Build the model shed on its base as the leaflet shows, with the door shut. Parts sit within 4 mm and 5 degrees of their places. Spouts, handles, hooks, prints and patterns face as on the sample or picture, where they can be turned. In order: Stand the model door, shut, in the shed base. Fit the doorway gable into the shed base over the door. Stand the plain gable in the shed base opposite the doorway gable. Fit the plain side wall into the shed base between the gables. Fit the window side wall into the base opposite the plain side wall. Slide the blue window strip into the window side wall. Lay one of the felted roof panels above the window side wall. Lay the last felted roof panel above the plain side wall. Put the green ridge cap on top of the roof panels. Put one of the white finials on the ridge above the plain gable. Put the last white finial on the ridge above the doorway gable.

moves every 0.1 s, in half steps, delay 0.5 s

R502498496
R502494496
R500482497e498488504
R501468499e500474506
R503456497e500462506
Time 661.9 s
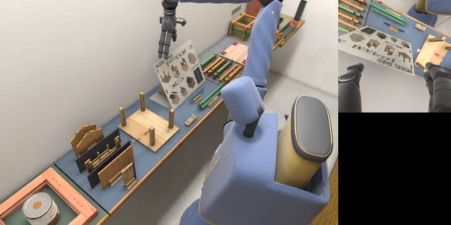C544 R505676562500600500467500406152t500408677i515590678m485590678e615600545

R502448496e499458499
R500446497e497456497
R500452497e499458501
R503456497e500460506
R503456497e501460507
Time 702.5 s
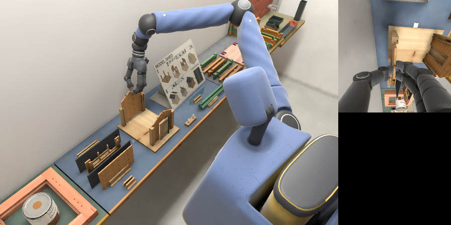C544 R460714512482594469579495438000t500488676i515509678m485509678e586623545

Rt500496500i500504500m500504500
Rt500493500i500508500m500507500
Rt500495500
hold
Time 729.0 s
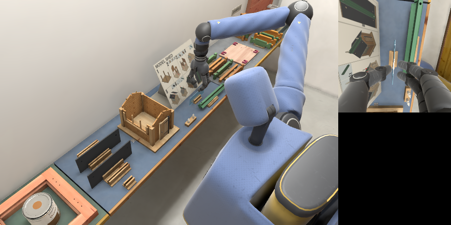C544 R549736551503600496578495437014t500481677i515518678m485518678e650622541

R501534496
R500536497t500505500i500495500m500496500
R500526497i500494500m500495500
R500516497t500506500m500495500
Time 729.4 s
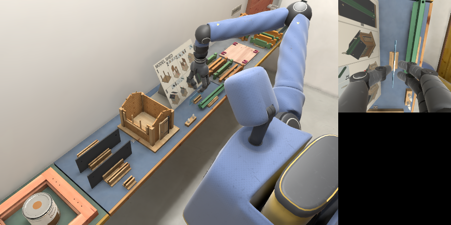C544 R549737551503600497578496437014t500481677i515518678m485518678e650623541

Rt500505500i500494500m500495500e499504502
Rt500505500i500494500m500495500
Rt500505500m500495500
Rt500505498i500496498m500496499
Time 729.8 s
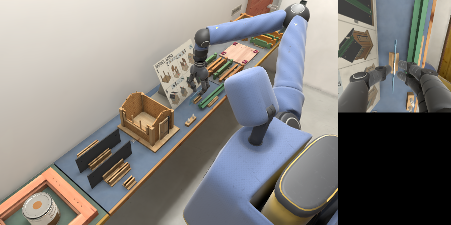C544 R549745551503600497577495437008t500484677i515515678m485515678e649626544

R500498497t500515492i500488494m500489495
Rt500524486i500481490m500482491
R500496497t500526484i500479489m500480489
R500488497t500526485i500478489m500479489
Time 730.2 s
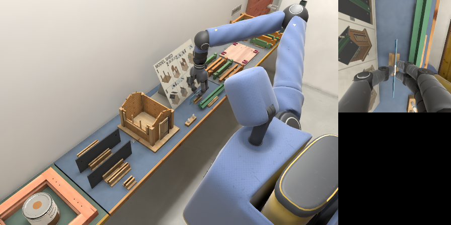C544 R549746551503600497577495437000t500488677i515510679m485511679e649626544

R500480497
R500470497m500480490
R500462497
R500458497
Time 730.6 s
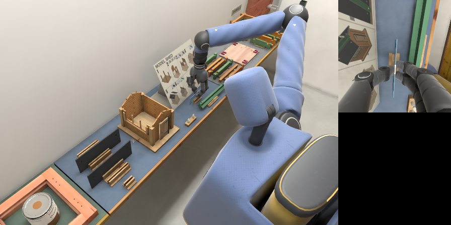C544 R549746551503600497577495437000t500490676i515509678m485509678e649626544

R500456497e503482490
R498464499
R498476499
hold
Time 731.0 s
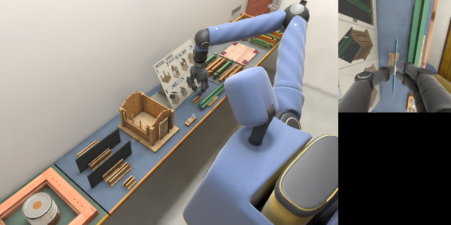C544 R549742551503600497577496437000t500491676i515509678m485509678e650625542

R500494497
hold
hold
R490490490500504500500
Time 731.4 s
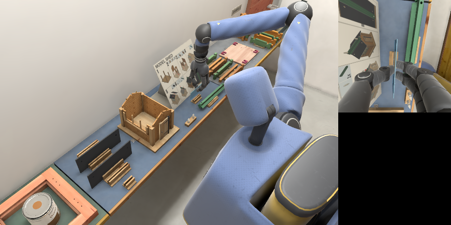C544 R549734551503600497577496437000t500491676i515509678m485509678e650621541

R480482480500510500500
R461468462500520500500
R446456449502528501500e461472495
R434446439502536501500e450462492
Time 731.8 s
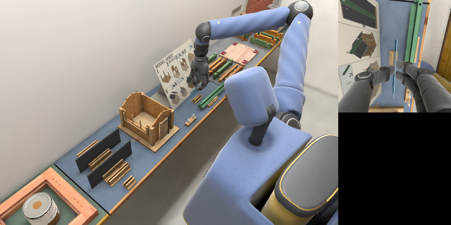C544 R549734551503600497577496437000t500491676i515509678m485509678e650621540

R427442434500540500500e445462493
R424440431499540502500e442466493
R426442433499540502500e443468492
R427442431499540502500e442470491
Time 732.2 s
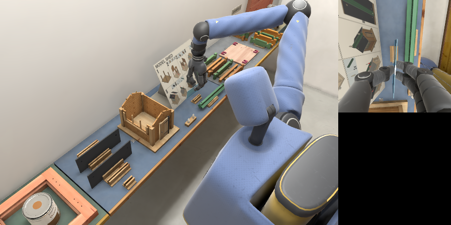C544 R541729545502600497568496427000t500491676i515509678m485509678e645617540

R425444430499540502500e440472489
R421448429499540502500e436474488
R422454430497540500500e433476489
R424458429497540500500e433478489
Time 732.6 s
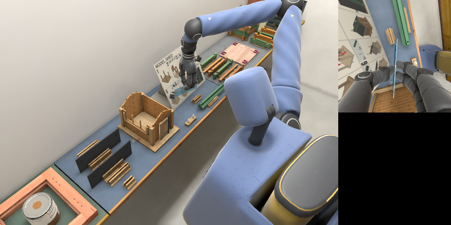C544 R524715530501600497542497409000t500491676i515509678m485509678e632608538

R422460427499540502500e431480488
R420466426499540502500e429486488
R419470425497540500500e424488487
R417474424496540502500e423490486
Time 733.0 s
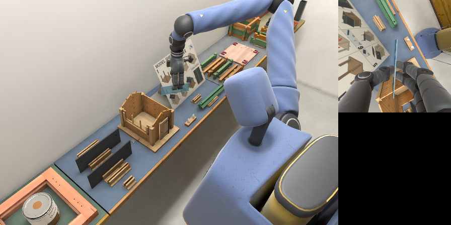C544 R510706517500600496517496402000t500491676i515509678m485509678e618601534

R416474423496540502500e421492485
R419476422497540500500e418496482
R419480425499540502500e417500479
R419488425499540502500e417504479
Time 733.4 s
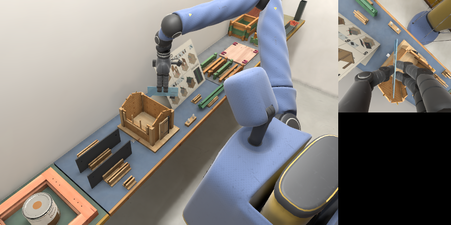C544 R494700502498600495488495401000t500491676i515509678m485509678e601596530

R425502430497538500500e421512485
R449534451496532502500e439530504
R474564475499524502500e460544522
R493566492499516502500e478544529
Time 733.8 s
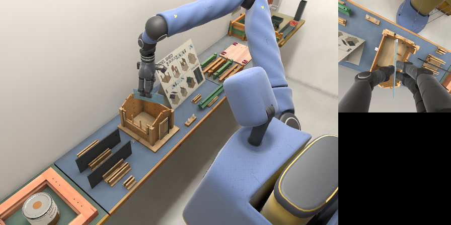C544 R476695487497600495461494408000t500491676i515509678m485509678e583594525

R500550497499508502500e489534524
R501530496499504502500e495522516
R501516496
R500506497
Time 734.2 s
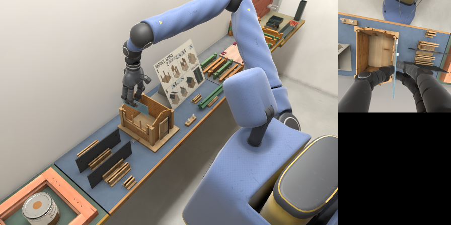C544 R465701476495600494440493420000t500491676i515509678m485509678e569598524

hold
hold
hold
R501500496502500501500
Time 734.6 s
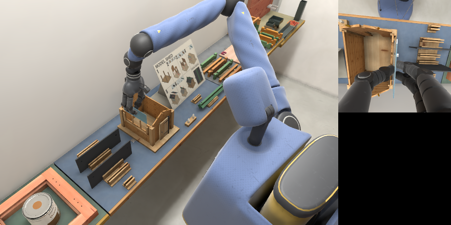C544 R465710476495600494437492423000t500491676i515509678m485509678e567602527

R501504496503500502500
R502508497504500505500
R501510498504500505500
R503510500
R501510498502500501500
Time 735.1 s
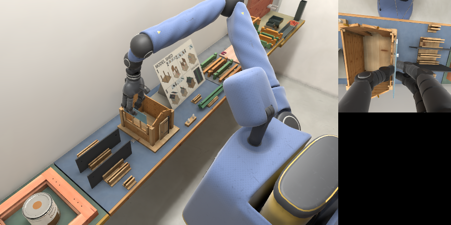C544 R464710476494600494437492423000t500491676i515509678m485509678e567603527

R502508497
R504506495
R502504494
R500504497500500497500
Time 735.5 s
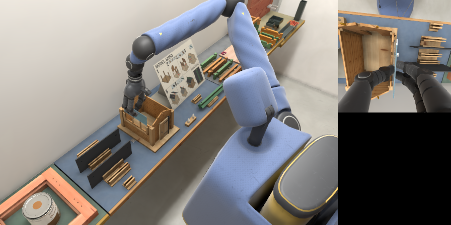C544 R465712477491600496437491423000t500491676i515509678m485509678e568604528

R497506498496500495500
R496508499496500495500
R498508499
R500506500498500499500
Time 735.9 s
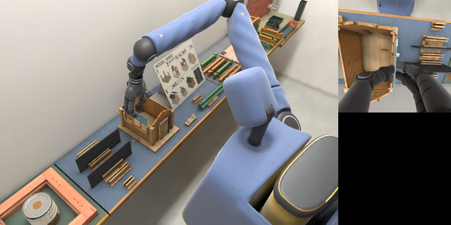C544 R465714476491600496437491423000t500491676i515509678m485509678e568605529

hold
R498500499
hold
hold
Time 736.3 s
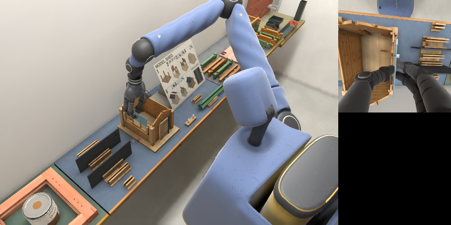C544 R465716477494600494437492423000t500491676i515509678m485509678e566606529

R501506496
R501516496
R500528497e492516507
R500536497e490518507
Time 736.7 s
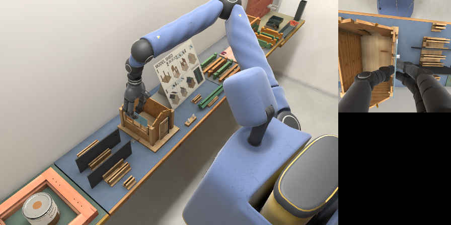C544 R465717477494600494437491423000t500491676i515509678m485509678e566607530

R501532496
R501524496t500519490i500483492m500484492
R500516497t500507497i500494498m500494498
R500510497t500499500i500501500m500501500
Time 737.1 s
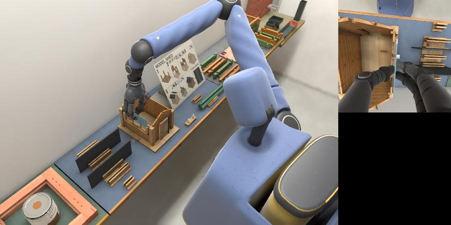C544 R465719477494600494437491423000t500491676i515509678m485509678e565609530

Rt500498500i500502500m500502500
Rt500497500i500503500m500503500
Rt500497500i500504500m500504500
Rt500493500i500507500m500507500
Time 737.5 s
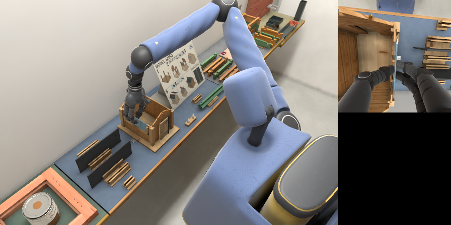C544 R465726477494600494437491423000t500490676i515509678m485509678e563612532

Rm500505500
hold
R500496497i500501500
R500484497
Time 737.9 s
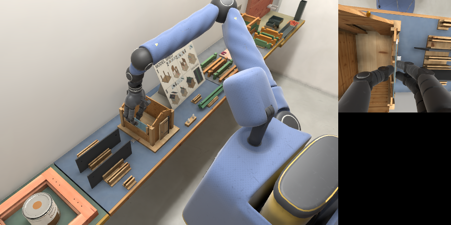C544 R465727477494600494437491423003t500487676i515512678m485512678e563612532

R500468497
R498446493500496500500
R495432486501490498500e509464479
R488452473501478498500e489466471
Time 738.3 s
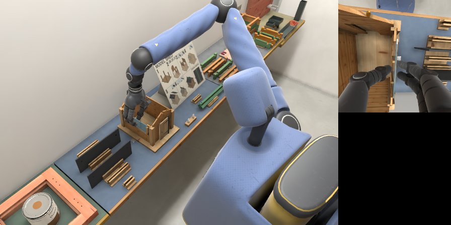C544 R465727477494600494437491423015t500481676i515518678m485518678e563612532

R480484457503468500500t500499500i500501500m500501500
R477504452503462500500
R477506452503460500500
R479504451502460501500
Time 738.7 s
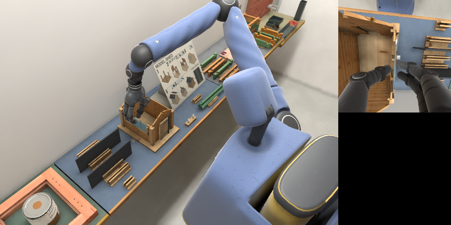C544 R465719476494600493438491422015t500481676i515518678m485518678e565607529

R478504450502460501500e462490471
R478504453502460501500e462488468
R478504450501460498500
R477504452501460498500
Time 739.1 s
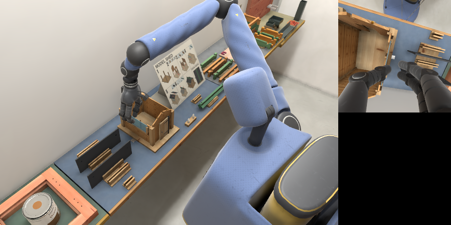C544 R461716468496600494458493410016t500480676i515519678m485518678e557603523

R478504453500460500500
R479504451502460501500
R479504451502460501500
R478504450500460500500e465490460
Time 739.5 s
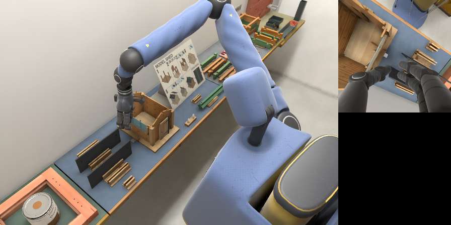C544 R456717459498600495486494401017t500480676i515519678m485519678e548600516

R477504452500460500500
R478504453500460500500
R479504451500460500500
R477504452500460500500
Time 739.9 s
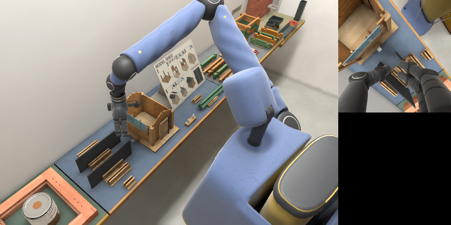C544 R451719448500600496519496402017t500480676i515519678m485519678e540599508

R477504452500460500500
R479506451500462500500
R480506454500462500500e470494457
R482508461500468500500e474496462
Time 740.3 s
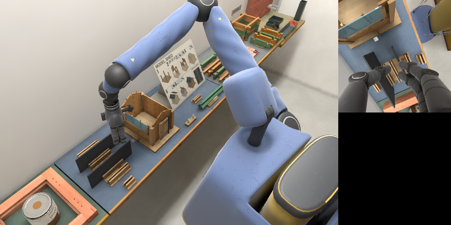C544 R447720438502600496546495411017t500480676i515519678m485519678e533597499

R486510469498474499500e476500472
R492516481498486499500
R496518492499494502500
R501512496
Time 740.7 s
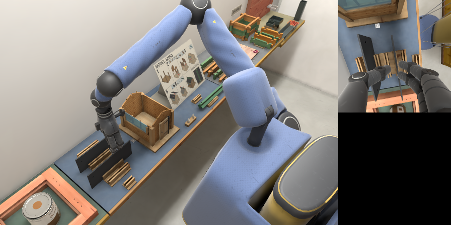C544 R442721430503600496566495425017t500480676i515519678m485519678e526595490

hold
hold
R501498498
hold
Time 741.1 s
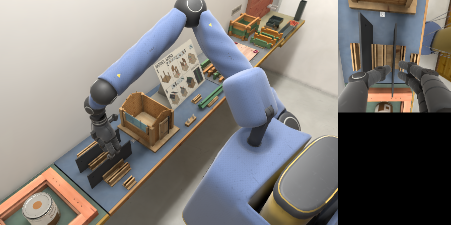C544 R440724425504600497577494437017t500480676i515519678m485519678e522596486

hold
R500498500
R500500500
hold
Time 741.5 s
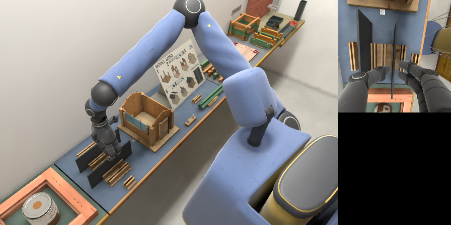C544 R440725425503600496578495437017t500480676i515519678m485519678e522596487

hold
hold
R500510497
R501522496501500498500
R501534496
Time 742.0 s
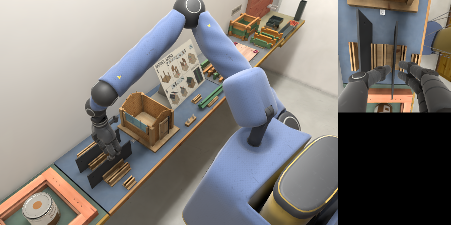C544 R440725425503600496578495437017t500480676i515519678m485519678e522597487

R500538497t500504500i500495500m500496500
R501532498t500505500i500494500m500495500
R501518498i500494500m500495500
R501506498t500505500i500494500m500495500
Rt500505500i500494500m500495500
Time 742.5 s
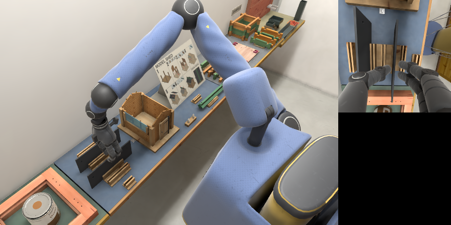C544 R440730425504600497577495437017t500480676i515519678m485519678e520599487

Rt500505500i500494500m500495500
Rt500501500i500498499m500498500
R500500497t500510495i500491495m500492496
Rt500520489i500483491m500485492
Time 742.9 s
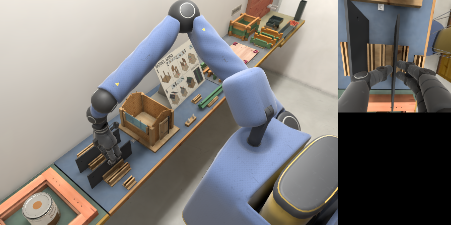C544 R440735425504600497577495437006t500485676i515513679m485513678e518602488

R500498497t500527485i500478489m500480490
R501490498
R501480498
R501470498
R500462497e515478491
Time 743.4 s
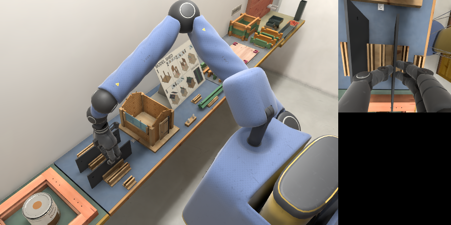C544 R440735425504600497577495437000t500487677i515510678m485510678e518602488

R500458497
R500456497
R501466498
R501476498
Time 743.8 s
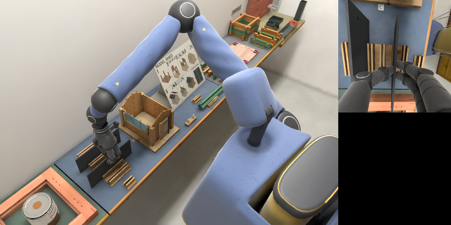C544 R440732425504600497577495437000t500488676i515510678m485510678e519600488

hold
hold
hold
R503496502499504502500
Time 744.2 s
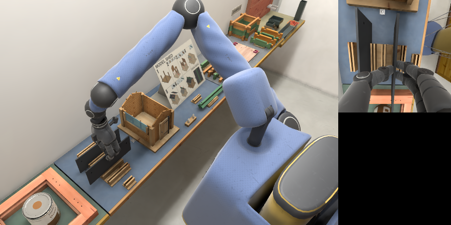C544 R440724425504600497577495437000t500488676i515510678m485510678e523596486

R505494506496508505500
R509490515492516507500
R513488520488522509500
R516486525484526511500
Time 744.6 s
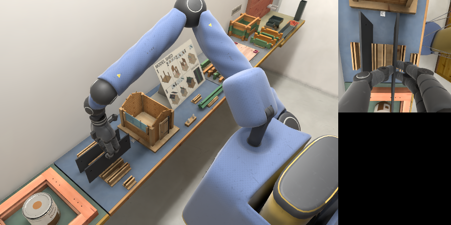C544 R440723425504600497577495437000t500488676i515510678m485510678e523595486

R518486529481530511500
R520484530480530510500
R518484529480530510500e569540591
R518484526478530509500e570544586
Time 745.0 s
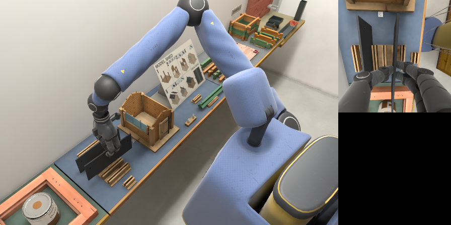C544 R441721428499600492571495430000t500488676i515510678m485510678e528597495

R518486526477530507500e569548584
R516486528477530507500
R515486529475530506500
R516486528474528505500
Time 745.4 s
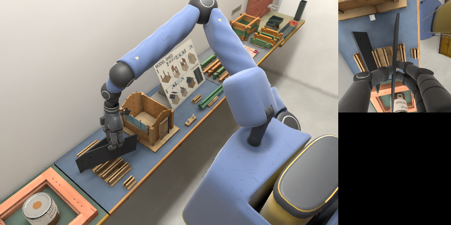C544 R445719434488597479555489417000t500488676i515510678m485510678e541605514

R516486528475528503500
R516486528475528503500
R518486526473526502500
R518484526470526502500
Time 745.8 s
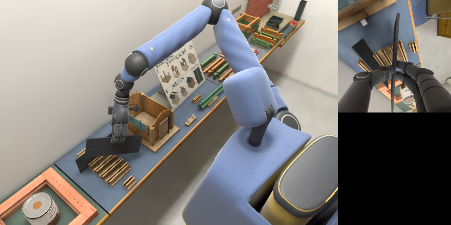C544 R448716440477592467536477410000t500488676i515510678m485510678e556615530

R516486528472526501500e578564550
R516488528470524500500e577564544
R516486528470522500500
R520486533468522498500
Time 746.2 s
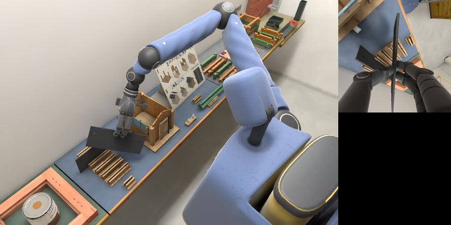C544 R452713447467583455517458411000t500488676i515510678m485510678e571627543

R522488540468522498500
R527490546467522497500
R531490554467520497500
R534490564467518497500e605570518
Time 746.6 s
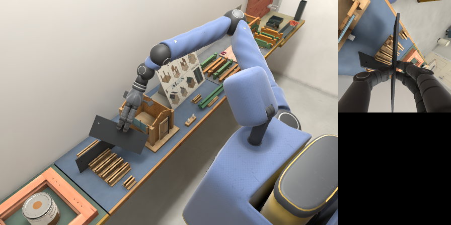C544 R455710452459573446504442418000t500488676i515510678m485510678e586640552

R538492572465518496500e608568510
R541492577466516494500e611568507
R543494579466516494500e604568499
R540494573468512496500e592556495
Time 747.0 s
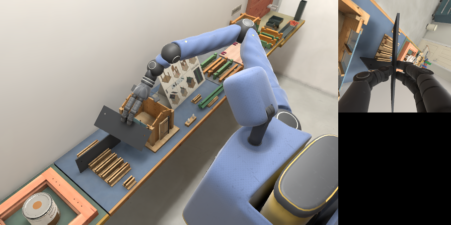C544 R460708462451561438491425434000t500488676i515510678m485510678e604655559

R535498562471510495500
R524506541481506495500
R513512523490504497500
R504512508
